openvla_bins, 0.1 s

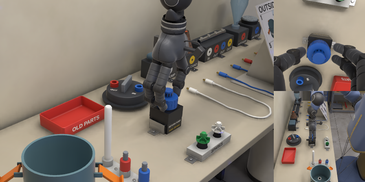R 79 12 1125, -4 89 46, -60 35 -72, 62, tips 0 -43 176, 15 41 178, -15 41 178. Camera 616, 4 -89 -46

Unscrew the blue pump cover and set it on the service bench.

128 128 128 127 144 136 90 128 130 128 128 126 128 128 126 128
